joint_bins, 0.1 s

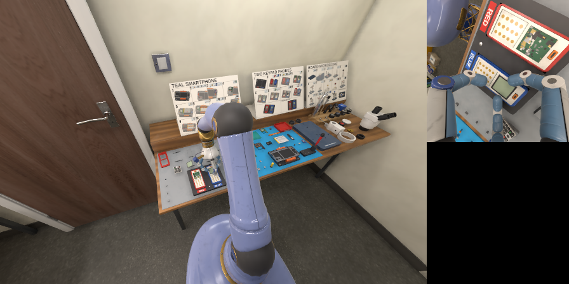R joints 3 31 2 102 -2 71 0, 428 -12 24, -40 -1 -92, 92 0 -40, 40, tips 0 -28 132, 24 13 132, -24 13 132. Torso joints 382. Base. Camera 18 124 648, 69 -23 -69, -32 -95 0

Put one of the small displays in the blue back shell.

128 128 128 128 128 128 128 86 128 128 128 129 129 128 127 129 129 128 128 128 128
